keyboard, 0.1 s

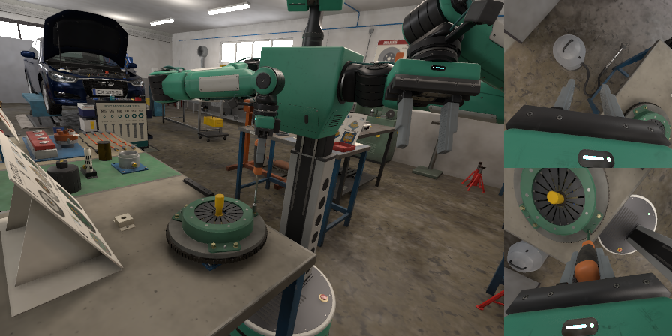R 41 204 694, -2 100 0, -1 0 100, 29. L 262 61 363, -12 88 -46, -97 0 26, 45. Base. Camera 445, 3 33 94, 100 -9 0

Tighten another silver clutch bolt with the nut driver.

R> r2 q2 x29
